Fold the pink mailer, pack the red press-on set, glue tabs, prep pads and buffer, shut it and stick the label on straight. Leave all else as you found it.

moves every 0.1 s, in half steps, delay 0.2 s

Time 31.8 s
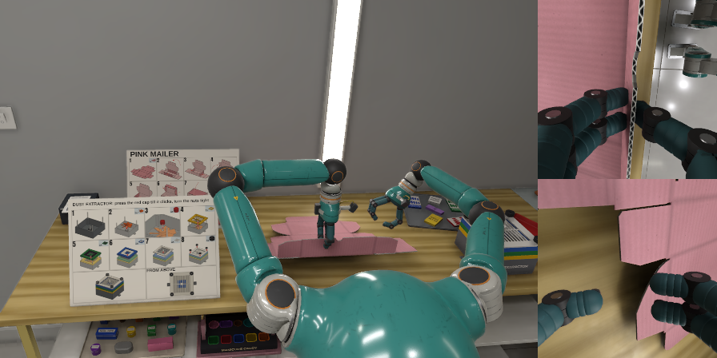C529 R598713562440578481420440507034t500473629i512524630m488525630e658669502 L546695503500600497510497401000t500509644i512494646m488494646e474636483

R493528507486506531500
R493526507486506531500
R492526506486506531500
R496520504490504524500
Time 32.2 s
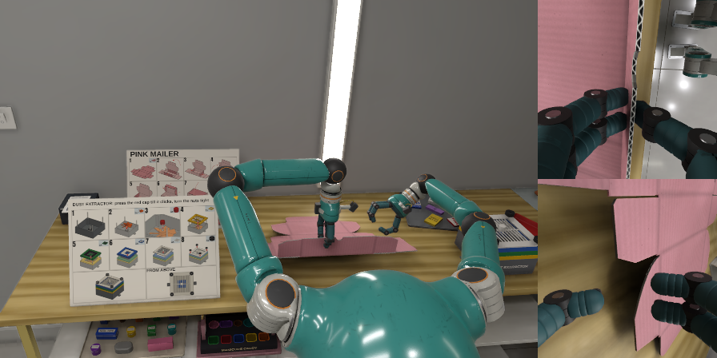C529 R596719564421556476440422518034t500474630i512525630m488525630e654682504 L546695503500600497510497401000t500509644i512494646m488494646e474636482

R499510501
hold
hold
hold
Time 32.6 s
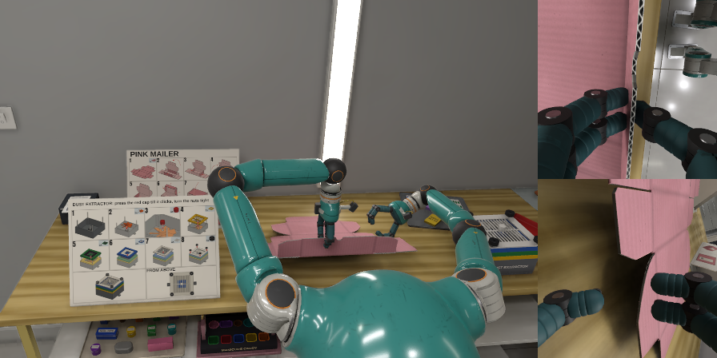C529 R596722565415546475449417522034t500474630i512525630m488525630e651687505 L546695503500600497510497401000t500509644i512494646m488494646e474636482

hold
R470508502501500501500e489516500
R443516504e477524503
R434518499503500500500e482516504
R436512499e486510500
